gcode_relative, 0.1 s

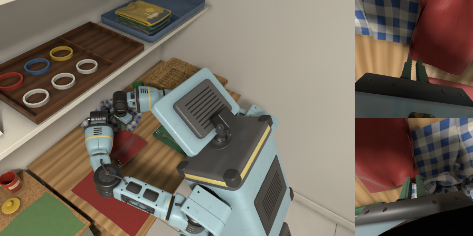R 666 14 855, 8 0 -100, 100 -1 8, 12. L 666 150 849, 9 0 -100, -100 1 -9, 12. Base. Camera 11 573 1867, 33 -58 -74, -83 -56 7

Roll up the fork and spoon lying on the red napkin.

T1 G91 G1 X-0.6 Y-0.3 Z-1.1 A0.0 B0.0 C0.0 S18.3
T2 G91 G1 X-0.6 Y0.5 Z-2.0 A0.0 B0.0 C0.0 S18.3
